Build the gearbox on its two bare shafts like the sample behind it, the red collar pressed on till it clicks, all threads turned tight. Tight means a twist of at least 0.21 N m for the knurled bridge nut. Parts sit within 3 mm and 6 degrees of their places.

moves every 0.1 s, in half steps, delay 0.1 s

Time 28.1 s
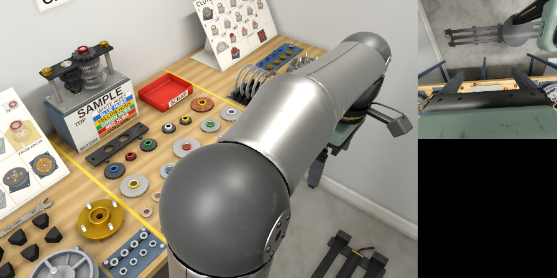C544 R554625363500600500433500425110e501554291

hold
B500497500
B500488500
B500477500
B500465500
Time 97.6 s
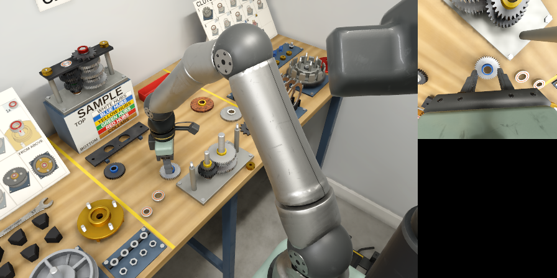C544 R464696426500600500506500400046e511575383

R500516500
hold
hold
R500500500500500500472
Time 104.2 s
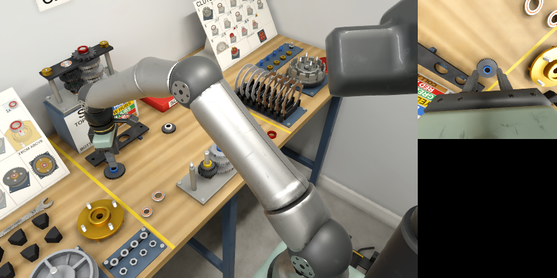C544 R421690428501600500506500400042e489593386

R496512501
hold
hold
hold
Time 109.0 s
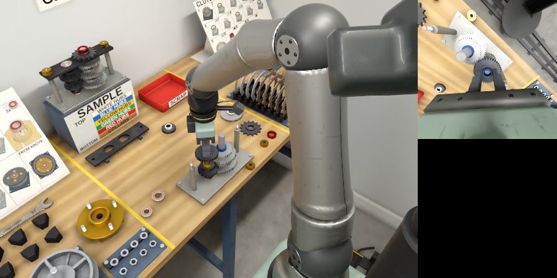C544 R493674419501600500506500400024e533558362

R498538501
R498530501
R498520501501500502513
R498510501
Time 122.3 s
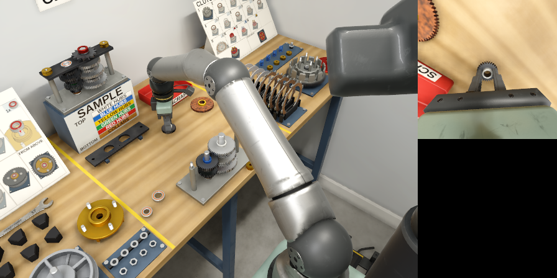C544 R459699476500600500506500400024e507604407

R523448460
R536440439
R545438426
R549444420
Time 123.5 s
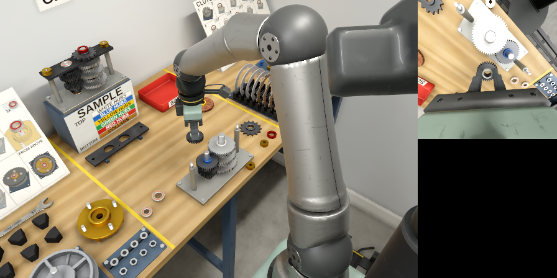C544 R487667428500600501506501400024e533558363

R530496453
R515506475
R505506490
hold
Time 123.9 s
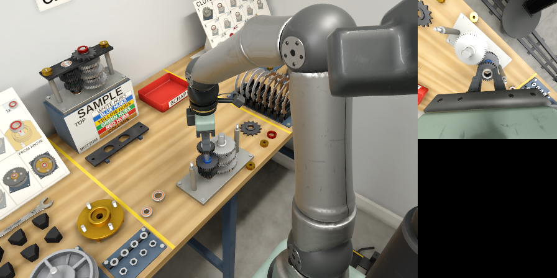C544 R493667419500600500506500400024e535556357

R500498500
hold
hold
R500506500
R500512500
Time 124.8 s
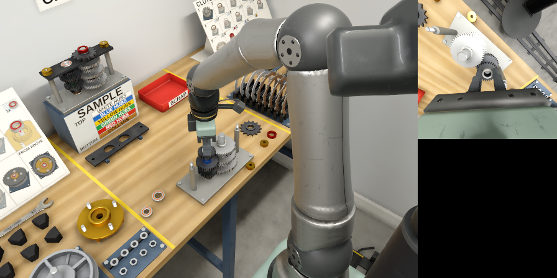C544 R493672419500600500506500400024e534557360

R500524500
R500520500500500500513
hold
R500502500
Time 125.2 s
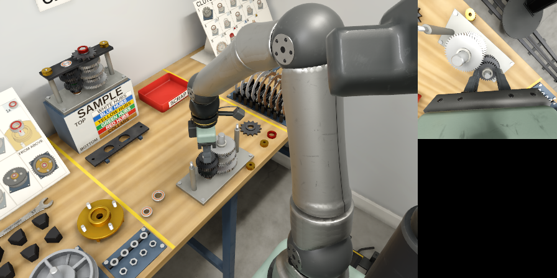C544 R493676419500600500506500400037e533558363

hold
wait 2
R487488500
R473476500
R452460502
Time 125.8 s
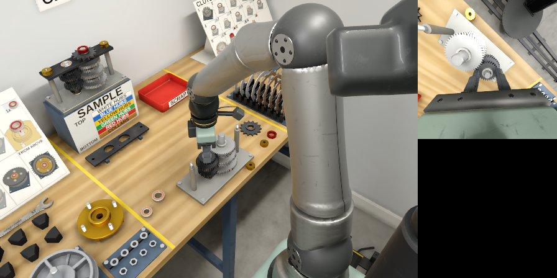C544 R491674419500600500506500400037e532558362

R436454503500500500517
R432472497
R436500488
R434530470
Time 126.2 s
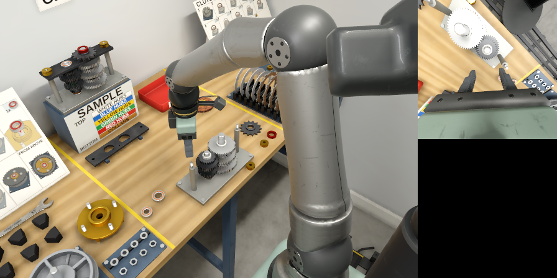C544 R478667418500600500506500400054e528559363

R430550454e465518523
R434564447
R443570450
R454572459
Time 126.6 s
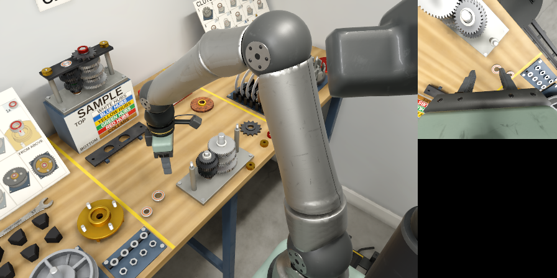C544 R463679408500600500506500400054e519564368

R466570471
R481552485
R494532493
R499516498
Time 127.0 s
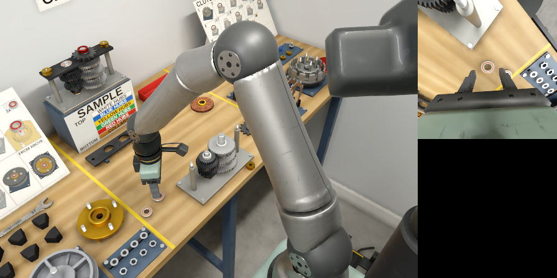C544 R457692403500600500506500400054e511569372

hold
hold
hold
hold
R500508500
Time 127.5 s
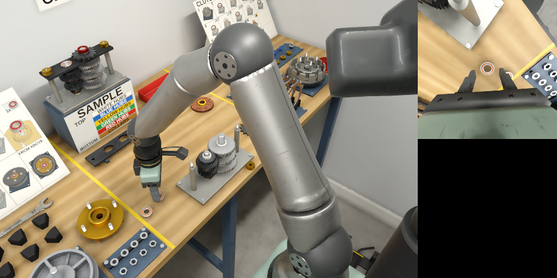C544 R457694402500600500506500400054e511569372

R500518500
R501526502
R500528500
R500524500
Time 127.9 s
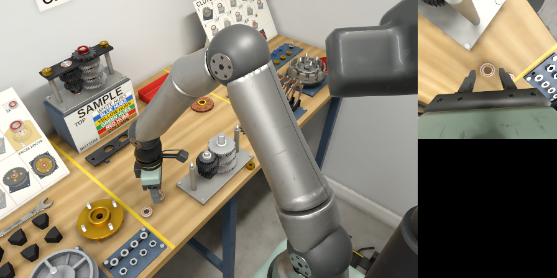C544 R457698403500600500506500400054e508571374

R500518500
R500510500
hold
hold
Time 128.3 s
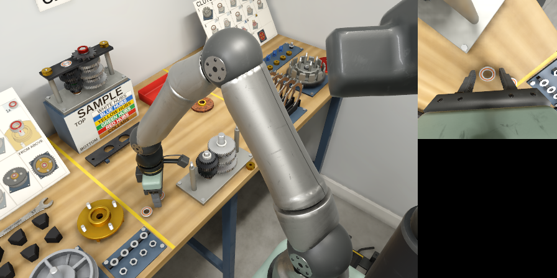C544 R457701402500600500506500400054e507572375

R501500502500500500472
hold
hold
hold
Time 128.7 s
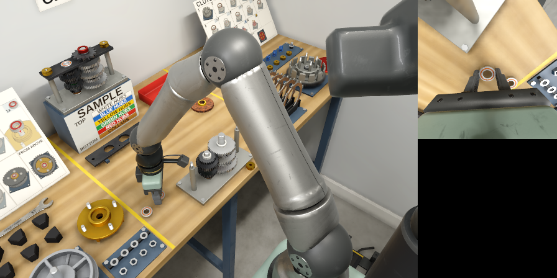C544 R457701403500600500506500400036e507572375

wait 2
R502484501
R508464506
R520438517
R532420530
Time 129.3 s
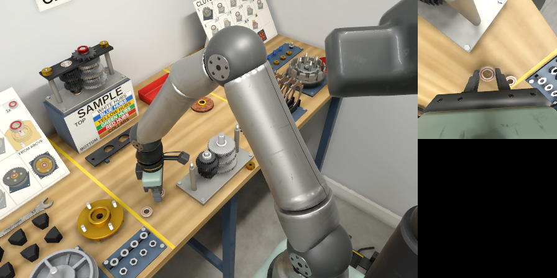C544 R458696404500600500506500400036e512569373

R543412537
R548414542
R553420545
R558426547
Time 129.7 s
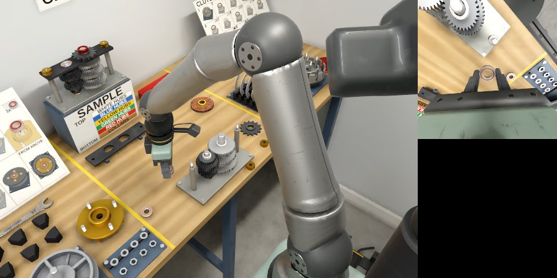C544 R468676413500600500506500400036e525561367

R566442545
R575458540
R585470539
R593480537
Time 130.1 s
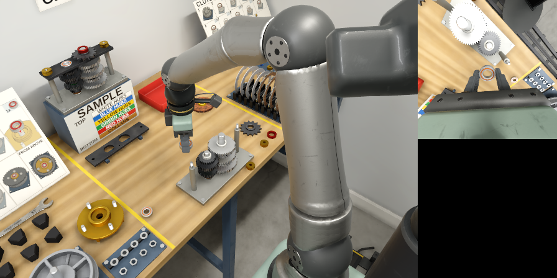C544 R483664422500600500506500400036e533558362

R588488534
R576492529
R550502520
R527510513
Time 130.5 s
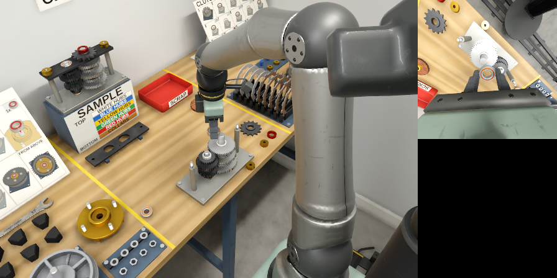C544 R502662430500600500506500400036e538557361

R512508505
hold
R500500500
hold
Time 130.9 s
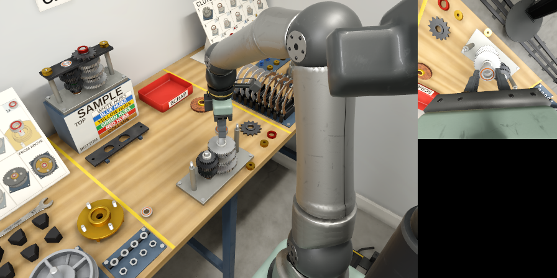C544 R504663430500600500506500400036e538557361

hold
hold
R498506501
R498514501
R500518500
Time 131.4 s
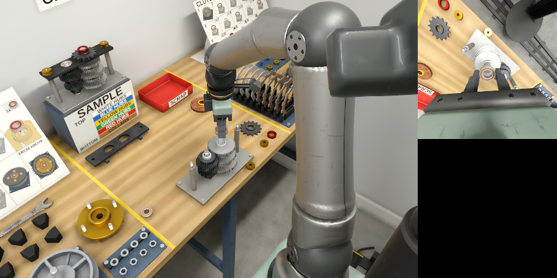C544 R504664431500600500506500400036e538558362

R500520500
R500528500
R500536500
R500530500
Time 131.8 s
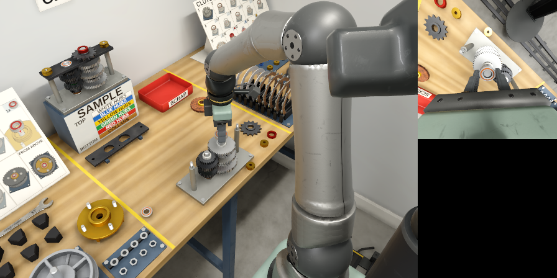C544 R504670431500600500506500400036e537559366

R500520500500500500514
R500510500
R500504500
hold
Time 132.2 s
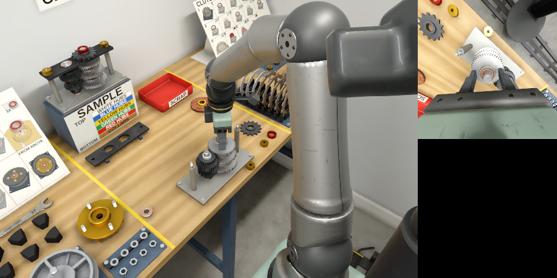C544 R504674431500600500506500400050e536560367

hold
hold
R489488499
R476474497
R453464489
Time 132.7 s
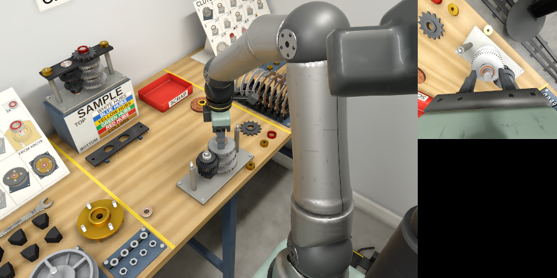C544 R501671430500600500506500400050e536559366

R434460480
R423470467
R420486455
R420504443
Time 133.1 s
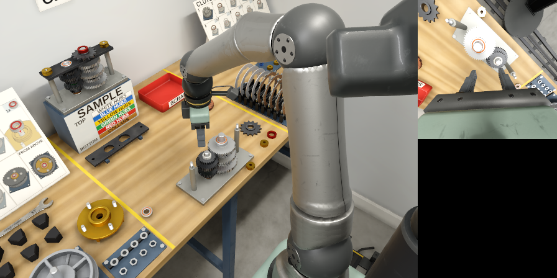C544 R485665423500600500506500400050e532558363

R422516434
R425526431
R429534431
R434540432
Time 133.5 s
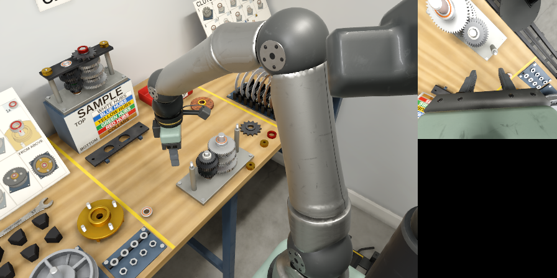C544 R468670408500600500506500400050e526559362

R436546432
R439554435
R443560442
R455562455
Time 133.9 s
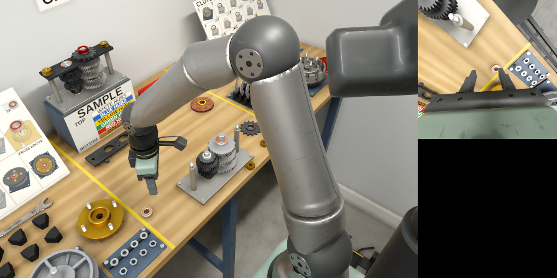C544 R454682393500600500506500400050e515563364

R470562469
R485548484
R494530493
R498514499
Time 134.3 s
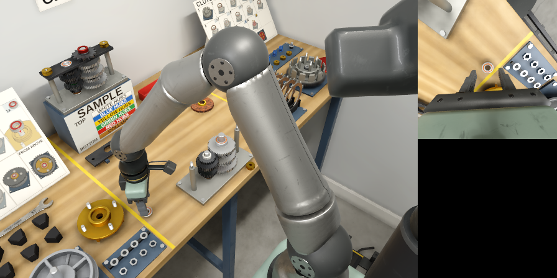C544 R450693389500600500506500400050e507568367

hold
hold
hold
hold
R500508500
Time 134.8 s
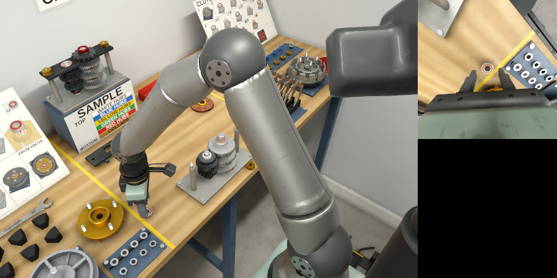C544 R450694389500600500506500400050e507568367

R500518500
R500524500
R502528499
R502526499
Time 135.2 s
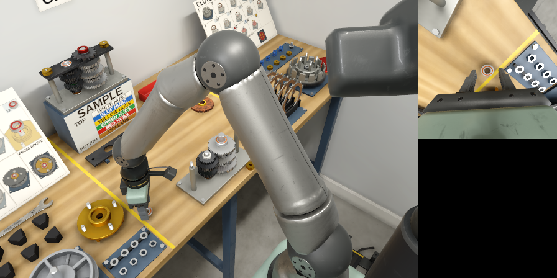C544 R450699389500600500506500400050e504570369

R500518500
R500508500
hold
hold
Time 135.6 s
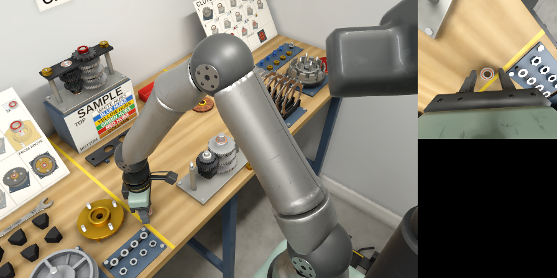C544 R450701389500600500506500400050e503571370

R500500500500500500471
hold
hold
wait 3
R500484500
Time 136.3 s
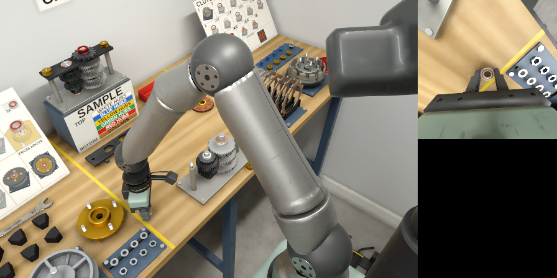C544 R450701389500600500506500400031e503571370

R501464502
R508436506
R518414511
R531408520
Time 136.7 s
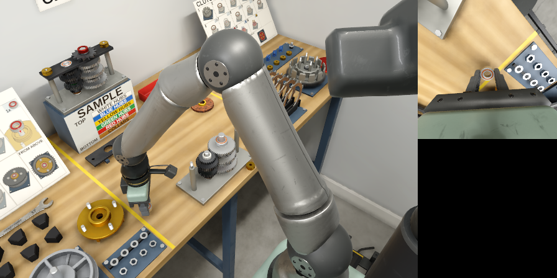C544 R451691390500600500506500400031e511565365

R545414530
R558424539
R568436544
R574450551
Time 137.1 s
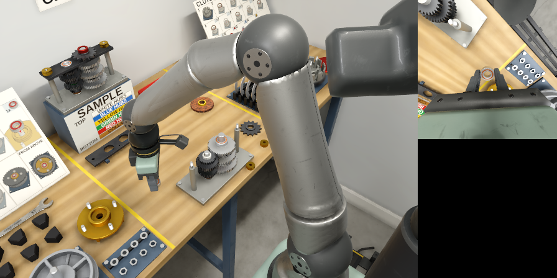C544 R462672397499600500506500400031e525558358

R579462556
R584476558
R586490558
R578504552
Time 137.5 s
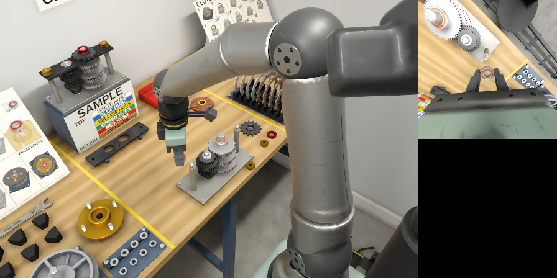C544 R480665410499600500506500400031e533556355

R566512545
R543516531
R521518515
R507512504
